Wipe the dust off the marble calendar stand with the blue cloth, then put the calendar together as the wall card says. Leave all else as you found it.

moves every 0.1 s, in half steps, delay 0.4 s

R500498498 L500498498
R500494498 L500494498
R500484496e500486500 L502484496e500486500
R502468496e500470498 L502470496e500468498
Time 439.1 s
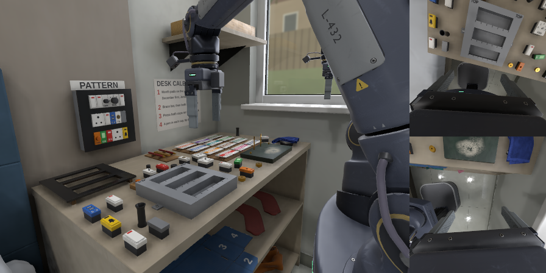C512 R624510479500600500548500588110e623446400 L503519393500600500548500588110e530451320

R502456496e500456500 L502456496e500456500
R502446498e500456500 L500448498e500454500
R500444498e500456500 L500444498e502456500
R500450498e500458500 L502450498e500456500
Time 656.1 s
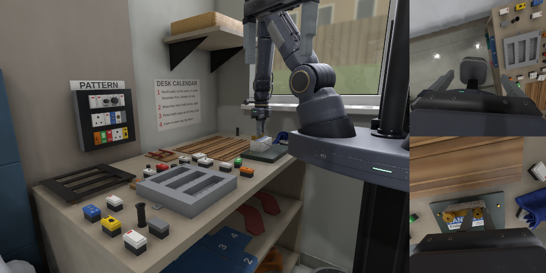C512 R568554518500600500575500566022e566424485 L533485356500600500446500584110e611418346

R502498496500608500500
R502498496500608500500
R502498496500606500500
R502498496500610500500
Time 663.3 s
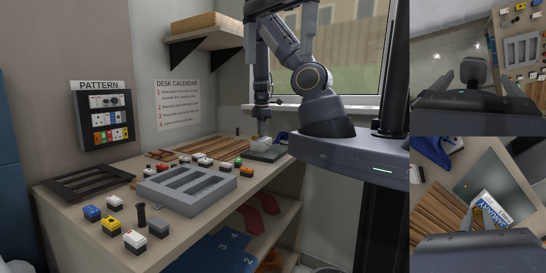C512 R569554518501600500517500402022e555428482 L533485356500600500446500584110e611418346

R500496496500584502500
R500498500500562502500
R502500502500528500500
hold
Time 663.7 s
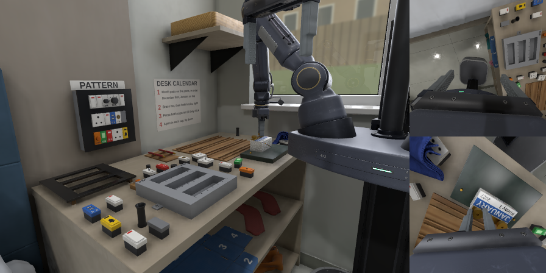C512 R569554518501600500491500400022e553428481 L533485356500600500446500584110e611418346

R502498500500500500500
hold
hold
hold
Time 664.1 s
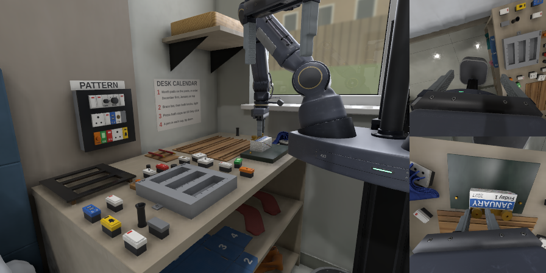C512 R568554518500600500452500412033e550430480 L533485356500600500446500584110e611418346

R504498500500502500500
R504498500500496500500
R502498498500460500500
R502500498500418502500
R502498500500398502500
R502498500500394500500
R502498500500394500500
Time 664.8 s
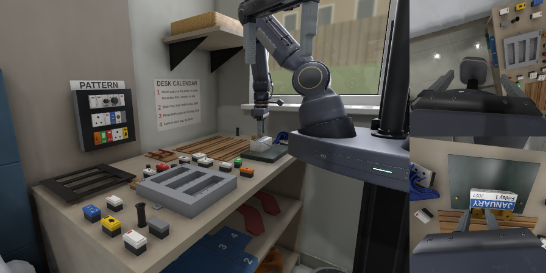C512 R569554518500600500455500411033e550430480 L533485356500600500446500584110e611418346

R502498500500392500500
R504498500500392500500
R504500500500392500500
R502500500500394502500
